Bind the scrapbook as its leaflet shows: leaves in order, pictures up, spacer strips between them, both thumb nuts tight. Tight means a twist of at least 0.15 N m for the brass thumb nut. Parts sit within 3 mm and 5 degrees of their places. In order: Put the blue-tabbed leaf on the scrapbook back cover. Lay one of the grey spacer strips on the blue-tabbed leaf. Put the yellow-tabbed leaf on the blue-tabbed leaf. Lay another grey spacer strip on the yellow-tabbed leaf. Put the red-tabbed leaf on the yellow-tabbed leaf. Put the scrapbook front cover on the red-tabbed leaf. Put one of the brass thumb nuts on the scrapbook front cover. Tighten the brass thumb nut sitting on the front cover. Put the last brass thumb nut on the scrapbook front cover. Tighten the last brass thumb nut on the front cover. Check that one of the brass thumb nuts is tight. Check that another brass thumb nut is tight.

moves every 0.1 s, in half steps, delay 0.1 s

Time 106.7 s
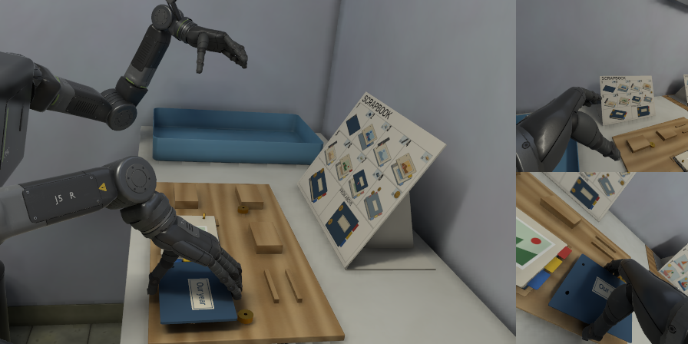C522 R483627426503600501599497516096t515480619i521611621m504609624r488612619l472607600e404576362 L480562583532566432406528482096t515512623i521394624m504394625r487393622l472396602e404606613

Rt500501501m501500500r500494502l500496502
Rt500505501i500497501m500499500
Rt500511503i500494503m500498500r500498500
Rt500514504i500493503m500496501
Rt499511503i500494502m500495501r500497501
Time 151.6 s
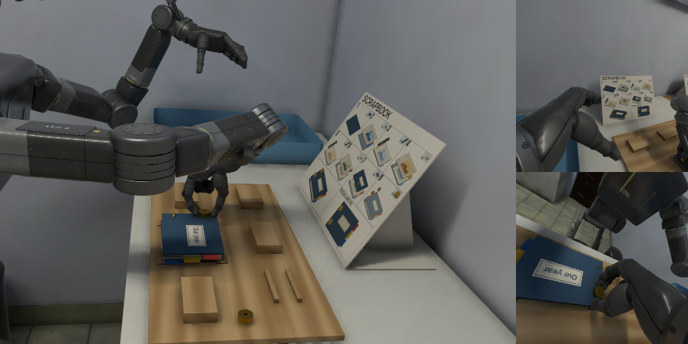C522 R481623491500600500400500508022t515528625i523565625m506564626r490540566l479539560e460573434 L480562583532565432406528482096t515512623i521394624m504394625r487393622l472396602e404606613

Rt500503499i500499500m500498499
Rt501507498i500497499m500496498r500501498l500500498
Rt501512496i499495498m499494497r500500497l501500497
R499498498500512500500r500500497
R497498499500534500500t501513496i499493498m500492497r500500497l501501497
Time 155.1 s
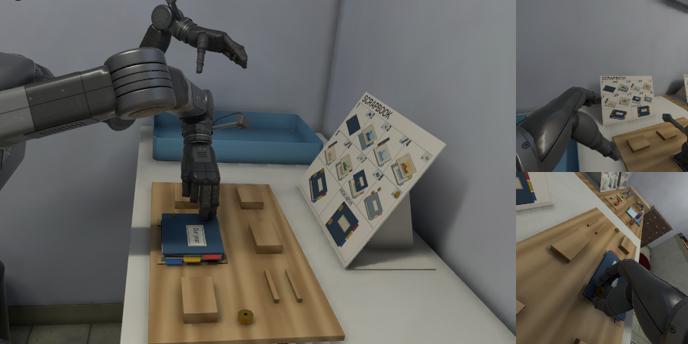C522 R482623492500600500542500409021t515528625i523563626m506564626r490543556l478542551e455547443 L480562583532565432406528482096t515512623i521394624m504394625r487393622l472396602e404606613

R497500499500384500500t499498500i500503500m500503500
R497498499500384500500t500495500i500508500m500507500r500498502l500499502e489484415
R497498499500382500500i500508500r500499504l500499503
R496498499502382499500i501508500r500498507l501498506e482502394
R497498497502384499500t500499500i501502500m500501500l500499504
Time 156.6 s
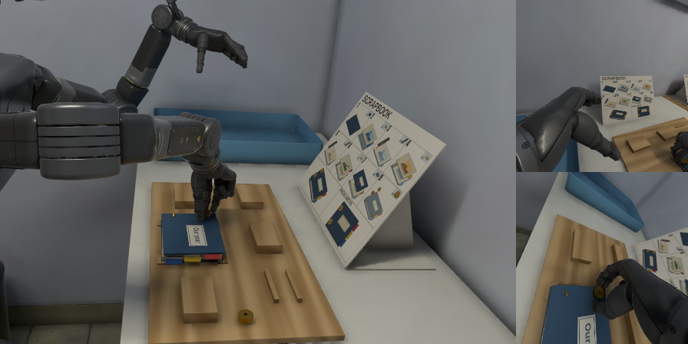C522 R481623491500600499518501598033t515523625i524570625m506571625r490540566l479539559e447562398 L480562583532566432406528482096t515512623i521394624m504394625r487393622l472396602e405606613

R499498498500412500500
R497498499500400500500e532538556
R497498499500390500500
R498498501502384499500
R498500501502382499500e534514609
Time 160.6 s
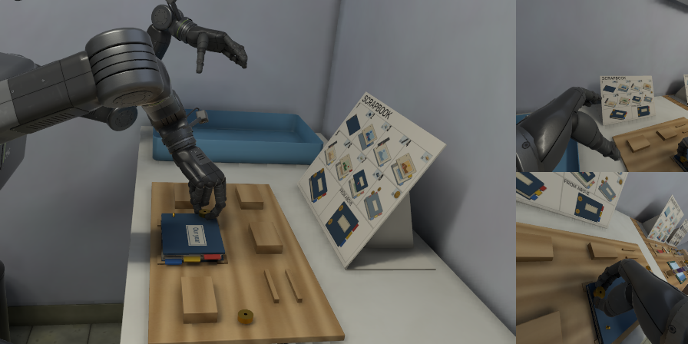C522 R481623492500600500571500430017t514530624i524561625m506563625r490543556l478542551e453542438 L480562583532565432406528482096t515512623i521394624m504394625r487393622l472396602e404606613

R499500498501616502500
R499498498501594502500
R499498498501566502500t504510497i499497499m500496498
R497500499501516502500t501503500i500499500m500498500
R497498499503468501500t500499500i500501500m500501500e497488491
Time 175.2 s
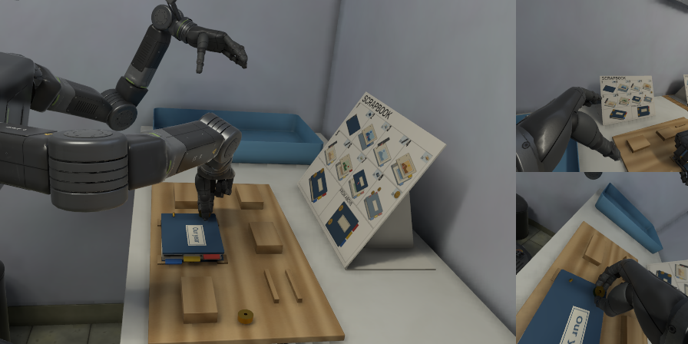C522 R481623491500600499500501600015t513532624i523563625m506562625r490543556l478542551e449567399 L480562583532565432406528482096t515512623i521394624m504394625r487393622l472396602e404606613

R499498498500512500500t510528488m500489495
R497498499500520500500
R497498499500528500500
R498498501500532500500e491472493
R498498501500528500500
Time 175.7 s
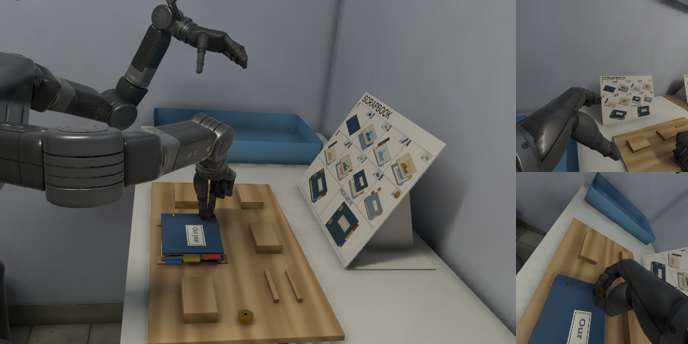C522 R481623491499600499517501599015t515532624i523563625m506561624r490543556l478542551e447563397 L480562583532566432406528482096t515512623i521394624m504394625r487393622l472396602e404606613

R498498501500520500500
R498498501500514500500
R498498501502512499500
R498498501499510498500
R498498501500510500500
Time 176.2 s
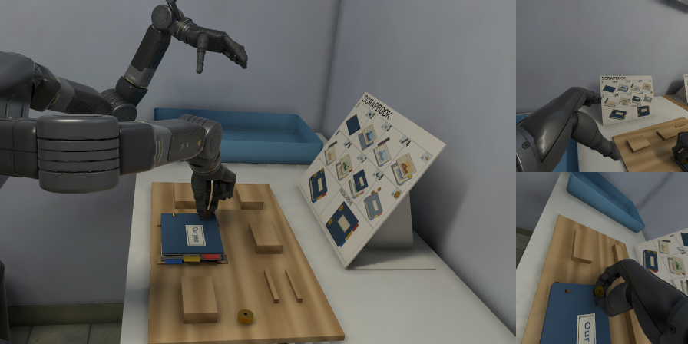C522 R481623491499600500532500595015t514532624i523563625m506562625r490543556l478542551e446561397 L480562583532566432406528482096t515512623i521394624m504394625r487393622l472396602e404606612

R500498500500510500500
R497498499500498500500
hold
R498498501
hold
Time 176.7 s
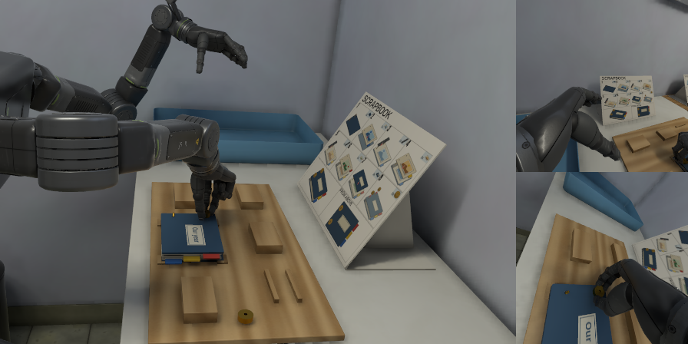C522 R481623491500600500533501595015t515532624i523563625m506561624r490543556l478542551e446561397 L480562583532566432406528482096t515512623i521394624m504394625r487393622l472396602e404606612

hold
Rt507522492i498488496m500492497
Rt502507498i499496499m500497499
Rt500499500i500501500m500501500
Rt500499500i500501500m500501500
Rt501499500i500502500m500502500
Rt501499500i500502500m500502500
Rt501494500i500506500m500506500r500499501l500499501
Rt501490500i500507500m500508500r500499502
Rt501490500r500498506l501498505
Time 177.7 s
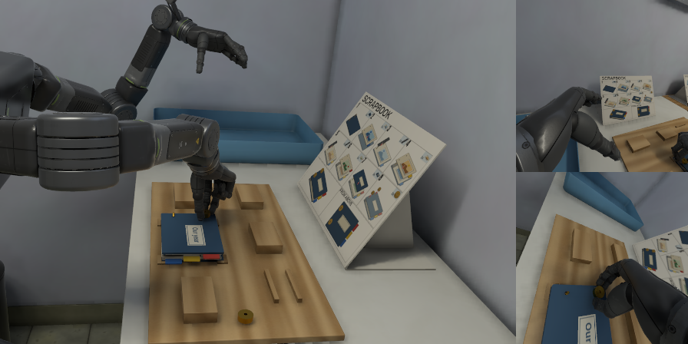C522 R481623492499600499533501594030t515524624i523570625m506568625r490542557l478541551e446560397 L480562583532566432406528482096t515512623i521394624m504394625r487393622l472396602e404606613

Rt500492500r500499504l501499503
Rt500499500m500502500r500499507l501499506
Rt500502500r500499505
Rr500499503l501499504
Rt499503500r500500502l500500502
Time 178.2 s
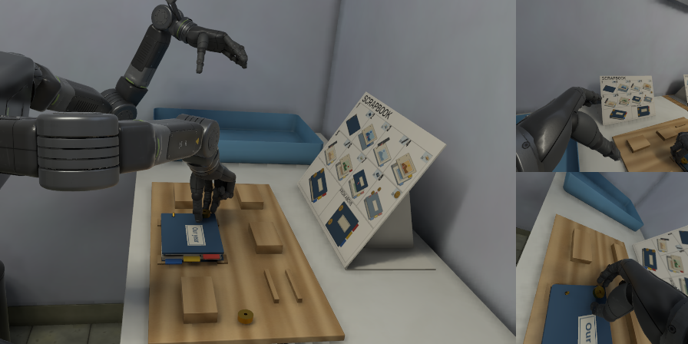C522 R481623491499600499533501594037t515521624i523572625m506573625r490540566l479539559e446560397 L480562583532566432406528482096t515512623i521394624m504394625r487393622l472396602e404606613

Rr500500501l500500501
Ri501500500
R499490498t500498501i501503500m500503501
R499474498501496497500
R502460482501492497500t500497500i500502500m500502500
R509458454501486497500
R520468425500484500500
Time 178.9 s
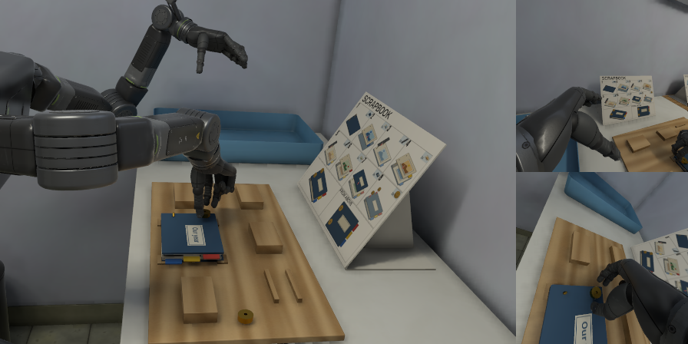C522 R482618489501600500529500596041t515519625i524575625m506575625r490540566l478539559e444560394 L480562583532565432406528482096t515512623i521394624m504394625r487393622l472396602e404606612

R528484403500482500500e468522450
R531494394500482500500e466522452
R532498391500482500500e468522458
R531500389500480500500e470522464
R529502390500480500500e475520471
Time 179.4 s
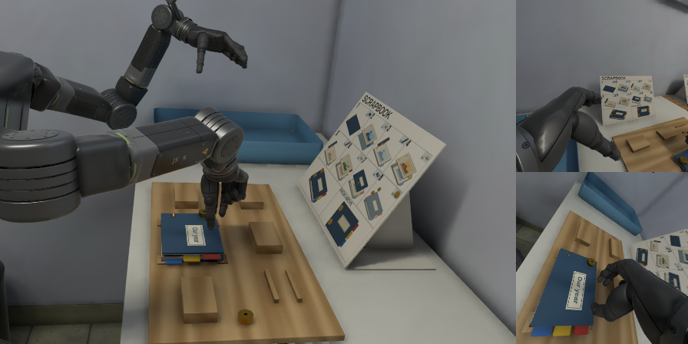C522 R489615464501600500514500599042t515518624i524575625m506575625r490540566l478539559e435566382 L480562583532566432406528482096t515512623i521394624m504394625r487393622l472396602e404606612

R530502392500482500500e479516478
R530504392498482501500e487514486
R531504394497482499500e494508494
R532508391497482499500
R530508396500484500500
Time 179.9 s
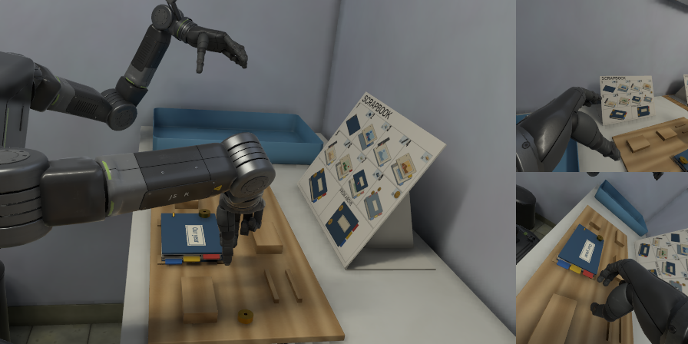C522 R497616436501600500497500600042t515518624i524575625m506575625r490540566l478539559e431569378 L480561583532566432406528482096t515512623i521394624m504394625r487393622l472396602e404606612

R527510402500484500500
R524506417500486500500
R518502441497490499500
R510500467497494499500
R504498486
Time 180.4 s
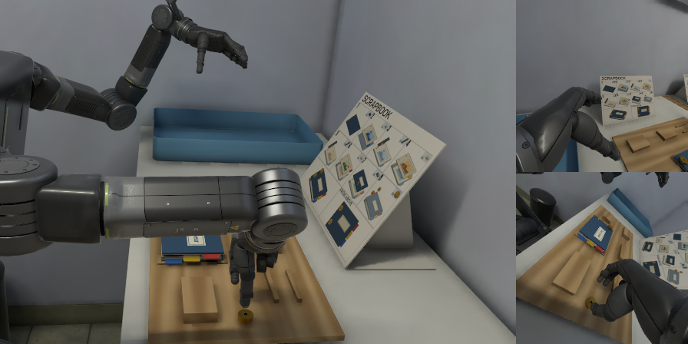C522 R503618415501600501486499599042t515518624i524575625m506575625r490540566l478539559e434572380 L480562583532566432406528482096t515512623i521394624m504394625r487393622l472396602e404606612

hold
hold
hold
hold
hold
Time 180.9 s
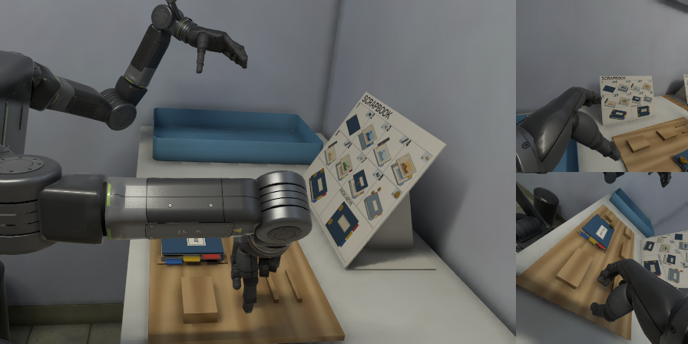C522 R503619413501600500485500599042t515518624i524575625m506575625r490540566l478539559e434572381 L480561583532566432406528482096t515512623i521394624m504394625r487393622l472396602e404606612

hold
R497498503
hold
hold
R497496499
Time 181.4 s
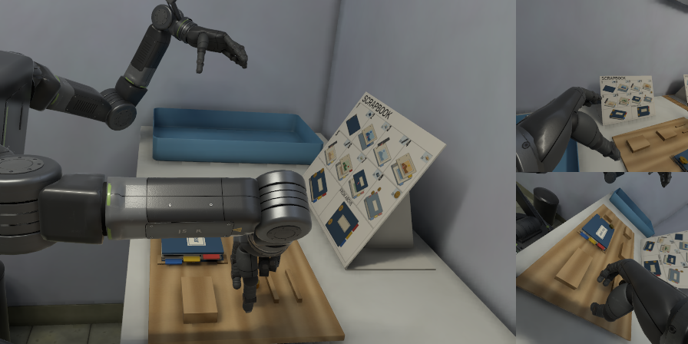C522 R503618414501600500485500599042t515518624i524575625m506575625r490540566l478539559e434572381 L480561583532566432406528482096t515512623i521394624m504394625r487393622l472396602e404606612

hold
hold
R498498501
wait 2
R500498513
R502496529e507492508
R504496554e516490516
R506496572
R507496580
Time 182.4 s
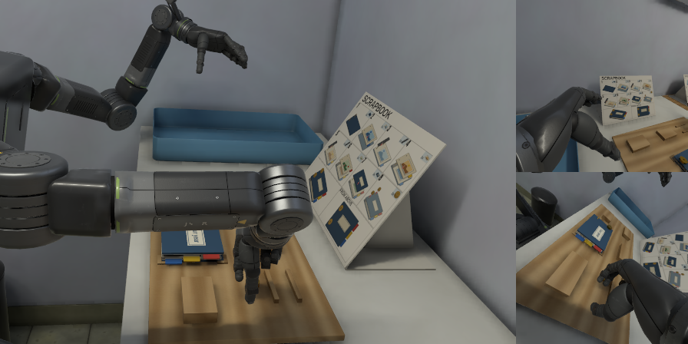C522 R504618423501600500485500599042t515518624i524575625m506575625r490540566l478539559e437570383 L480561583532566432406528482096t515512623i521394624m504394625r487393622l472396602e404606612

R506498576
R505498562500498500500
R504498541
R500498519
hold
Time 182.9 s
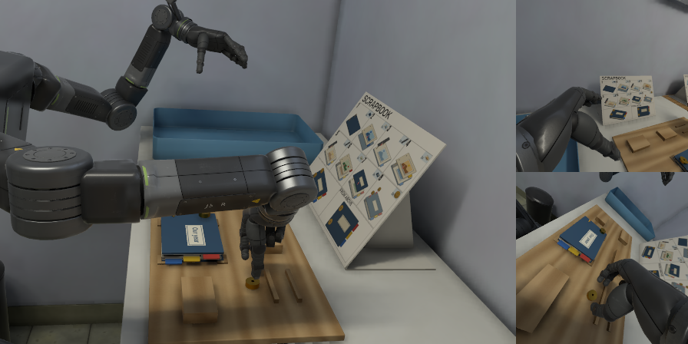C522 R506618437500600500484500599042t515518624i524575625m506575625r490540566l478539559e441571388 L480562583532566432406528482096t515512623i521394624m504394625r487393622l472396602e404606612

R497498499
hold
hold
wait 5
R498508501
R498520501
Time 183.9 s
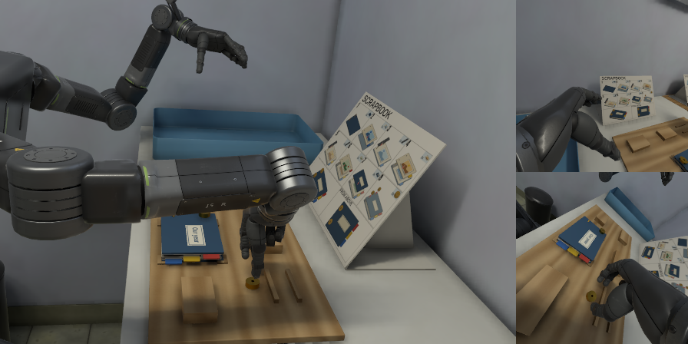C522 R506619437500600500484500599042t515518624i524575625m506575625r490540566l478539559e441571388 L480561583532566432406528482096t515512623i521394624m504394625r487393622l472396602e404606612

R500532500e503508503
R500536500
R500530500
R498522501
hold
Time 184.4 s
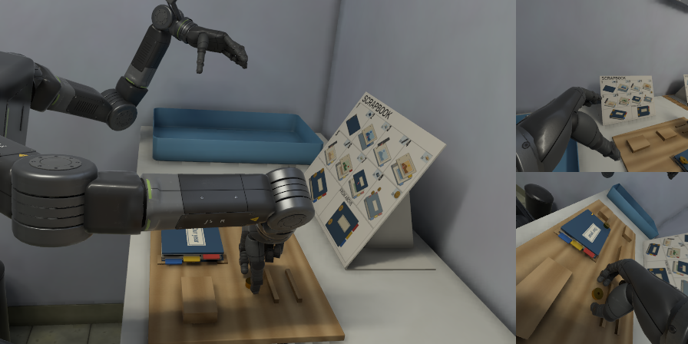C522 R506627437500600500484500599042t515518624i524575625m506575625r490540566l478539559e442574388 L480562583532566432406528482096t515512623i521394624m504394625r487393622l472396602e404606613

hold
hold
R499498498t500506500i500494500m500495500
Rt500512500i500488500m500489500
Rt500513500i500487500m500488500
Rt500502500i500499500m500498500
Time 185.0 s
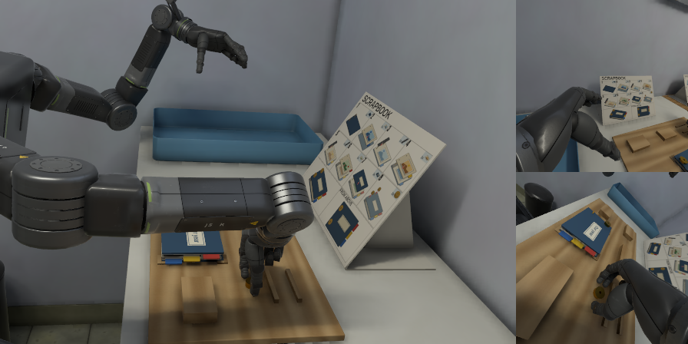C522 R506628437500600500484500599027t515526625i524567626m506568625r490540566l478539559e442574388 L480562583532566432406528482096t515512623i521394624m504394625r487393622l472396602e404606613

Rt501505499i499497499m500498499r500500499l501500499
Rt501509497i499496498m500496498r500500497l501500497
Rt501514496i499492498m500493498
Rt501511497r500500497l501500497
Rr500500497l500500498
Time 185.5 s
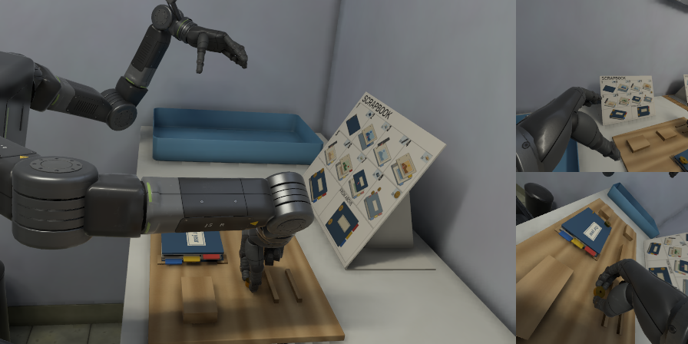C522 R506628437500600500484500599017t515532624i524563625m506564625r490540563l479539557e442574388 L480562583532566432406528482096t515512623i521394624m504394625r487393622l472396602e404606613

Rl500500498
Rr500500497l500500498
Rl500501498
Rr500501497l500501498
R498494501
R498484501500494500500r500501498l500501498
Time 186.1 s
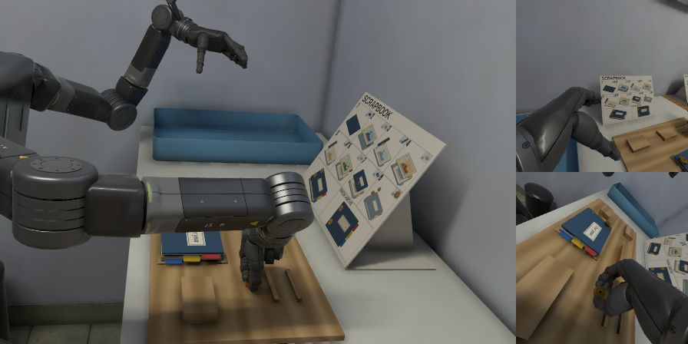C522 R506628437500600500484500599017t515531624i524562625m506564625r490541558l478540553e442574388 L480562583532566432406528482096t515512623i521394624m504394625r487393622l472396602e404606613

R496468501500486500500
R493448509500472500500
R484438520500460500500r500501499l500501499
R468454541500456500500e519478531
R452478561500456500500e515484524
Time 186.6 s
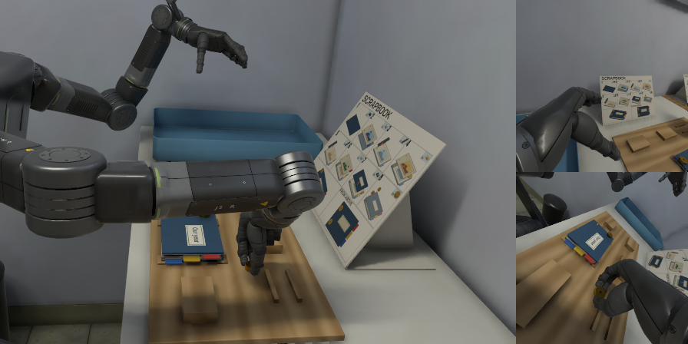C522 R505617440500600500463500593017t515531624i524562625m506564625r490542557l478542551e445570394 L480562583532566432406528482096t515512623i521394624m504394625r487393622l472396602e404606613

R444494570500456500500r499501499e517494526
R443498573500456500500e516498526
R445498572500458500500e517498530
R442498571500458500500e518496534
R442498571500458500500
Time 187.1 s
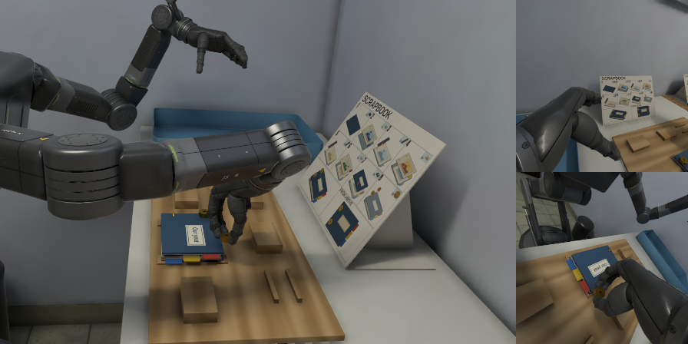C522 R491616458500600500430500572017t515531624i524562625m506564625r490543556l478542551e449568400 L480562583532566432406528482096t515512623i521394624m504394625r487393622l472396602e404606613

R442498571500458500500
R444500570501458502500
R444498570501458502500e524500557
R445498572500458500500e521494560
R444496570500458500500e521496565
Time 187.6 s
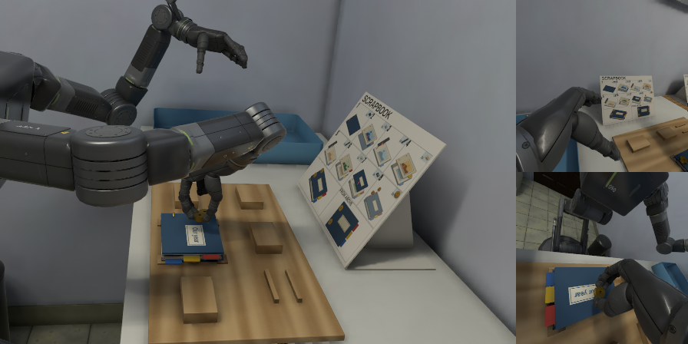C522 R477617477500600500408500540017t515531624i524562625m506564625r489543556l478542551e455568413 L480562583532566432406528482096t515512623i521394624m504394625r487393622l472396602e404606613

R445496568500460500500e515498562
R451502560503464501500e515500561
R464508542503470501500
R478514522500478500500
R491508510500488500500
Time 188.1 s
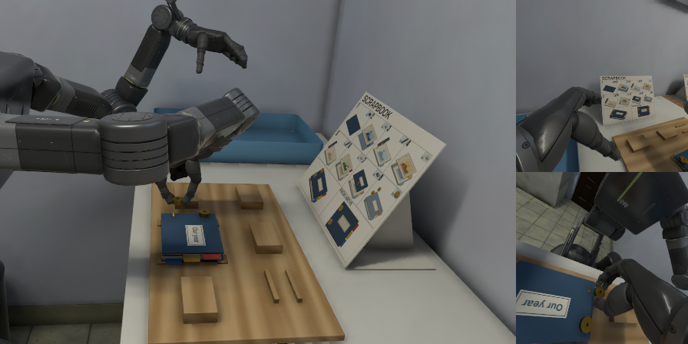C522 R466618493500600500400500509017t515531624i524562625m506564625r489543556l478542551e458568426 L480562583532565432406528482096t515512623i521394624m504394625r487393622l472396602e404606613

hold
hold
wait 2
R499498496
R500498494
hold
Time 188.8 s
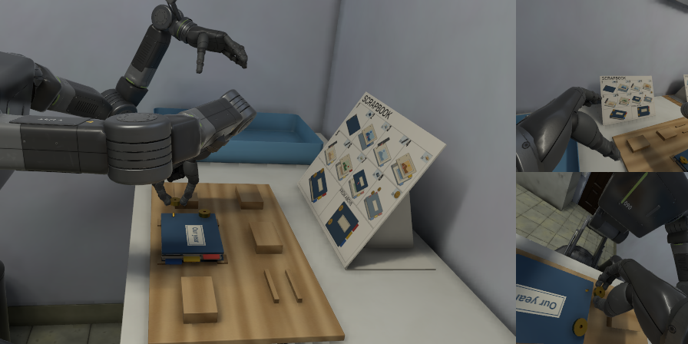C522 R465619493499600500400499506017t515531624i524562625m506564625r489543556l478542551e459568427 L480562583532565432406528482096t515512623i521394624m504394625r487393622l472396602e404606613

hold
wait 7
R498500494
R499500490
R497502486
R497502486499498498500
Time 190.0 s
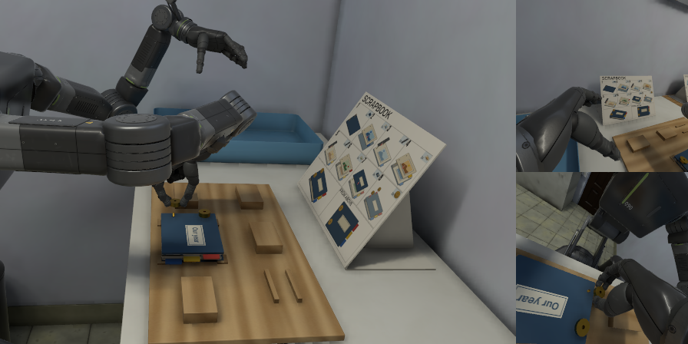C522 R466619492500600500400499506017t515531624i524562625m506564625r489543556l478542551e458569425 L480562583532565432406528482096t515512623i521394624m504394625r487393622l472396602e404606613

R499502485
R500500487
R500500487
R498502488
R499506490
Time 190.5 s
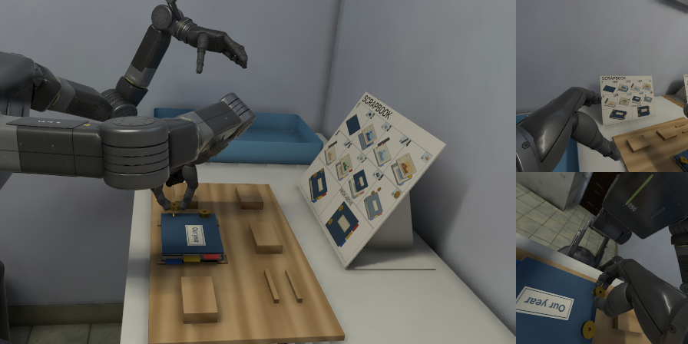C522 R466620489500600500400500505017t515531624i524562625m506564625r489543556l478542551e458569423 L480562583532565432406528482096t515512623i521394624m504394625r487393622l472396602e404606613

R498508494
R499508496
R499508498
R499506498
hold
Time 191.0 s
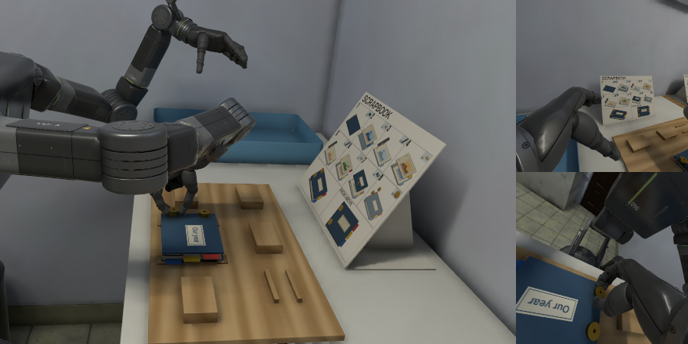C522 R466622488500600500400500505017t515531624i524562625m506564625r489543556l478542551e458571423 L480562583532565432406528482096t515512623i521394624m504394625r487393622l472396602e404606613

R499498498
hold
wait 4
R499498496502524499500i499496499m499494498r500501500
R497498497502552499500
R497498497503582501500e483502432
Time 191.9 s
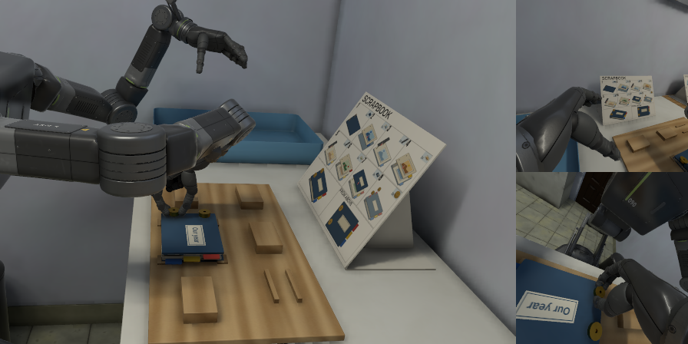C522 R466622488501600500403500522017t515531624i523562625m506564625r490543556l478542551e457571418 L480562583532565432406528482096t515512623i521394624m504394625r487393622l472396602e404606613

R497498499501602502500
R497498499500614500500e460486404
R497498499500616500500
R497498499502610499500
R498498501502602499500e462460446
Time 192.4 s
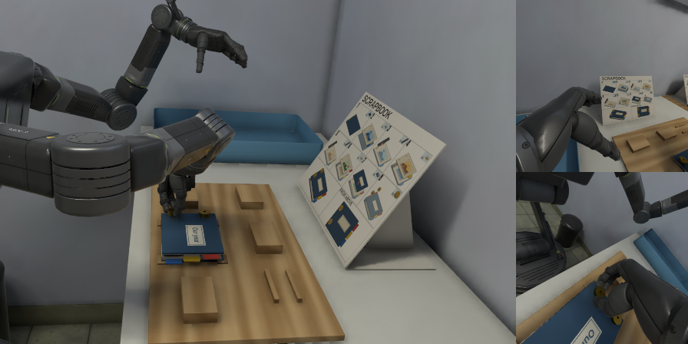C522 R465622488501600500462500593017t515531624i523562625m506564625r490543556l478542551e447568397 L480561583532565432406528482096t515512623i521394624m504394625r487393622l472396602e404606613

R498498501500592500500e469444464
R500498500500580500500
R498498501500572500500
R498498501500568500500
R498498501500570500500e499488504 Le499500498
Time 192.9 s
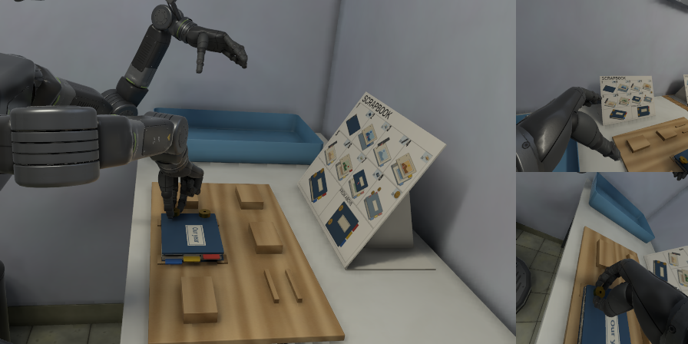C522 R465622489501600499532501595017t515531624i523562625m506564625r490543556l478542551e441555392 L480561583532566432406528482096t515512623i521394624m504394625r487393622l472396602e405606613

R498498501500572500500e510520505
R500498500502574499500
R500498500502584499500
R500498500500594500500
R501500502500606500500
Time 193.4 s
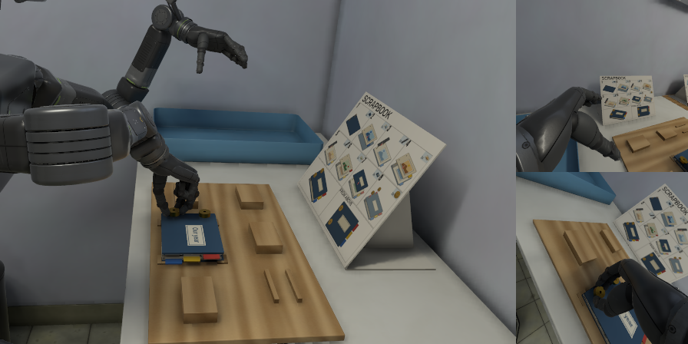C522 R465622489500600499586500551017t515531624i523562625m506564625r490543556l478542551e447557399 L480561583532566432406528482096t515512623i521394624m504394625r487393622l472396602e405607613

R501498502500614500500e545478611
R502498499500616500500
R502498499498618501500e531488618
R500502500499618503500e515468616
R499500498499618503500e495440612 Le500498500
